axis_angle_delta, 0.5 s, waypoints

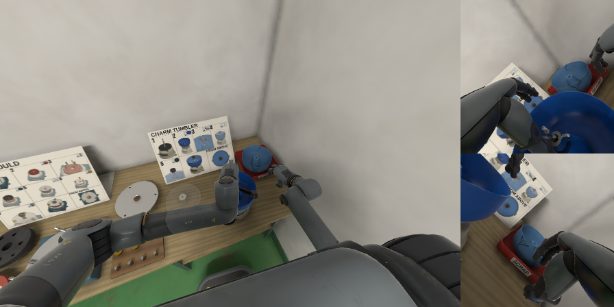R 468 -336 117, 30 -8 -95, 94 17 28, 46, tips 17 15 123, 26 78 124, 6 78 124, -13 40 67. L 480 -123 186, 24 -7 -97, -93 28 -25, 96, tips 17 13 122, 29 -106 123, 6 -107 125, -13 -40 66. Base. Head -14 49. Camera 126 -20 770, 64 -16 -75, -25 -97 0

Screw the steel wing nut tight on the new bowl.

right position: 0.0 0.0 0.0; gripper: 4.6; thumb: 0.0 0.0 0.0; index: 0.0 0.0 0.0; middle: 0.0 -0.1 0.0; ring: 0.0 0.0 -0.1
left position: 2.6 -0.3 0.0; rotation: -0.61 -0.75 -0.24 0.2; thumb: 0.0 0.0 0.0; index: 0.0 0.0 0.0; middle: 0.0 0.0 0.0; ring: 0.0 0.0 0.0
base: 0.0 0.0 0.0
